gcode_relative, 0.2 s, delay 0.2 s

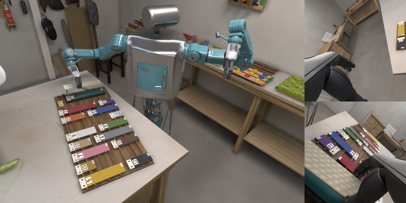R 181 -517 119, 0 0 -100, 74 67 0, 52, tips 14 11 124, 21 77 125, 4 78 125. L 314 411 450, 0 0 -100, -100 0 0, 96, tips 15 12 123, 21 -106 124, 4 -106 125. Base. Camera 1329 229 937, -79 -14 -59, -22 97 5

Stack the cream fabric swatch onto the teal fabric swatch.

T1 G91 G1 X0.0 Y-0.1 Z-21.8 A0.0 B0.0 C0.0 S37.2
